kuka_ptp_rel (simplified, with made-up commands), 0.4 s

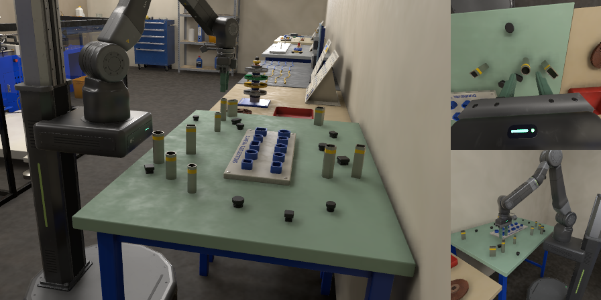R joints -56 38 91 0 51 56, 378 358 133, 0 0 -100, 0 100 0, 41. Torso joints 497. Base. Camera 664 -1194 431, -16 93 -33, 98 18 3

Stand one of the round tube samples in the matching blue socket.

PTP_REL {A1 0.07, A2 3.94, A3 1.15, A4 -0.02, A5 -5.06, A6 -0.05}
